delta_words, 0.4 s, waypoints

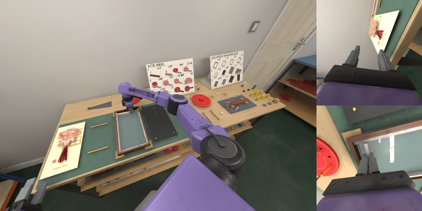R -202 595 532, 0 100 -1, 29 -1 -96, 7. L -509 548 78, -33 12 94, 4 99 -11, 54. Base. Head -43 45. Camera 623, 0 71 71, 100 0 0

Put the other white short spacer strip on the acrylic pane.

R left 1 down 6 away 4 ccw 3 open 15 L right 0 B500500500 E500500
